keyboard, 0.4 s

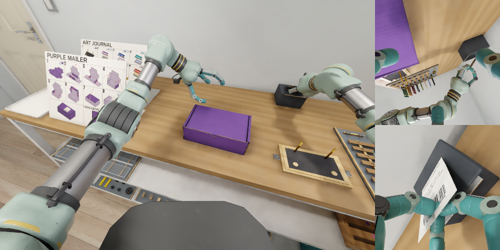R 533 357 643, 26 57 78, -17 82 -54, 0, tips 0 -10 132, 6 2 132, -6 3 132. L 94 307 555, 76 64 8, -10 -1 100, 100, tips 0 58 147, 50 -29 147, -50 -29 147. Base. Head 0 43. Camera 474, 0 68 73, 100 0 0

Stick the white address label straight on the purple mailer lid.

R> r28 s1 thumb 0 2 -1 index -3 -1 -2 middle 3 -1 -2
